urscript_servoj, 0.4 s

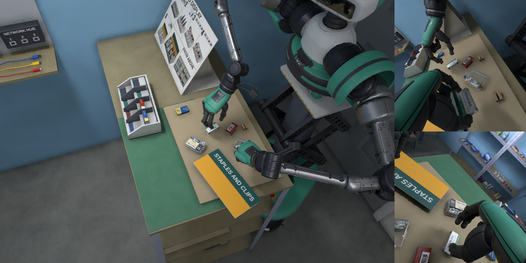R joints 116 24 -123 121 52 -53 98, 421 20 944, -1 5 -100, 95 30 0, 38, tips 15 20 124, 24 72 125, 6 73 125, -10 40 66, -21 39 60. L joints 38 75 -41 115 112 -68 -49, 369 218 951, -15 -9 -98, -20 98 -5, 31, tips 16 -15 124, 15 -77 125, 7 -45 63, -11 -43 56, -22 -42 51. Torso joints 292. Base. Camera 756 674 1926, -21 -53 -82, -94 34 3
servoj([2.0280, 0.4269, -2.1532, 2.1141, 0.9043, -0.9308, 1.7067]) # right
rq_move(155) # right
set_thumb([0.015, 0.020, 0.124]) # right
set_index([0.024, 0.072, 0.125]) # right
set_middle([0.006, 0.073, 0.125]) # right
set_ring([-0.010, 0.040, 0.066]) # right
set_little([-0.021, 0.039, 0.060]) # right
servoj([0.6585, 1.3053, -0.7104, 1.9985, 1.9524, -1.1887, -0.8541]) # left
rq_move(172) # left
set_thumb([0.016, -0.015, 0.124]) # left
set_index([0.015, -0.077, 0.125]) # left
set_middle([0.007, -0.045, 0.063]) # left
set_ring([-0.011, -0.043, 0.056]) # left
set_little([-0.022, -0.042, 0.051]) # left
set_torso([0.292])
set_base([0.000, 0.000, 0.0000])

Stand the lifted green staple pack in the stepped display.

servoj([2.0589, 0.4486, -2.0724, 2.0752, 1.1338, -0.7743, 1.4770]) # right
rq_move(182) # right
set_thumb([0.015, 0.026, 0.124]) # right
set_index([0.024, 0.067, 0.125]) # right
set_middle([0.006, 0.068, 0.125]) # right
servoj([0.6605, 1.2908, -0.7016, 1.9079, 2.1159, -1.2233, -0.5415]) # left
rq_move(212) # left
set_thumb([0.016, -0.029, 0.122]) # left
set_index([0.017, -0.063, 0.123]) # left
set_little([-0.022, -0.042, 0.050]) # left
set_base([0.000, 0.000, -0.0005])
